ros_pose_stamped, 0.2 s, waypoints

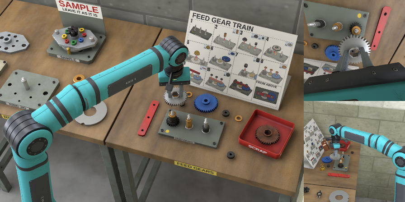R 604 -343 134, 0 1 -100, -37 93 1, 32. Camera -524 -809 1565, 57 29 -77, 36 -93 -8
pose: {position: {x: 0.6043, y: -0.3433, z: 0.1337}, orientation: {x: -0.190, y: 0.982, z: 0.003, w: 0.003}}
gripper: {position: 0.0317}

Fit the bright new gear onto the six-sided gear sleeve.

pose: {position: {x: 0.5709, y: -0.3927, z: 0.1342}, orientation: {x: -0.233, y: 0.973, z: -0.001, w: -0.001}}
gripper: {position: 0.0224}
